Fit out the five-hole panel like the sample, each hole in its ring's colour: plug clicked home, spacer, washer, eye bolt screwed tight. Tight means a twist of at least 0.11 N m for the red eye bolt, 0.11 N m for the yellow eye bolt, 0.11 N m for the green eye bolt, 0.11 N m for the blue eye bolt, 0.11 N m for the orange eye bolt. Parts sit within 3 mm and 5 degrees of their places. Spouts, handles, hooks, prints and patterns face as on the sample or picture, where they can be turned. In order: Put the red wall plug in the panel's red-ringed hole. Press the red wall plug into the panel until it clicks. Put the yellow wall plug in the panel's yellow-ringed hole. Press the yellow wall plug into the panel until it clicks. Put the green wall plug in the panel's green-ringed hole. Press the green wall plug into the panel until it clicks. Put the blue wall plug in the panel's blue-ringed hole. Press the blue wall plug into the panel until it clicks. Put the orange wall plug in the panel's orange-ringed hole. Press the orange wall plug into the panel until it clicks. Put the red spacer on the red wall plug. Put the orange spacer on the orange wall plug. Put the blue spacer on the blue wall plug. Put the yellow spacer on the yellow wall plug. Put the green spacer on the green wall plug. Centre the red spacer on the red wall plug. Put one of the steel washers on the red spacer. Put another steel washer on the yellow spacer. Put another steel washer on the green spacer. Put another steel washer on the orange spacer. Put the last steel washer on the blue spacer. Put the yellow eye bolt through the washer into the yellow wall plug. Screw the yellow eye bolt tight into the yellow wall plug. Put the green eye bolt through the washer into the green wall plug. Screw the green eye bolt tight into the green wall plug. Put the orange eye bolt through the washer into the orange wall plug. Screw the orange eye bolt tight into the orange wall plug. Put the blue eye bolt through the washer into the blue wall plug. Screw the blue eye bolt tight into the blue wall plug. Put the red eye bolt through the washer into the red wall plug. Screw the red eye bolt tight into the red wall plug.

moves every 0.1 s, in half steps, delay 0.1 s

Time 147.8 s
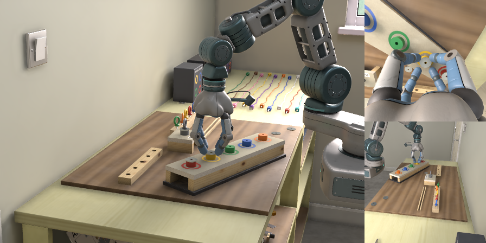C517 R522631633500600500423500436035t500473657i527500657m500527657r473500658e580532660

R497494503501502502500
R495488509497506503500
R485486525491516509500
R475494547485528516500
R465510567477540522500
R458528577471548522500
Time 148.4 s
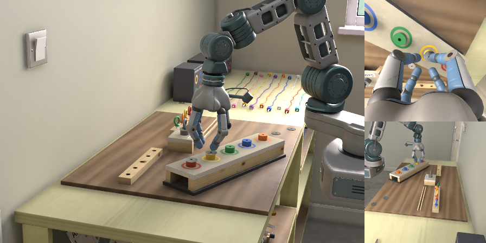C517 R518630640491599493415488449035t500473657i526500657m500527657r473500658e585531667

R459544574468546521500
R466552564471538518500e491522548
R476546544479526512500e488522536
R488534526488514508500
R494518507495506504500
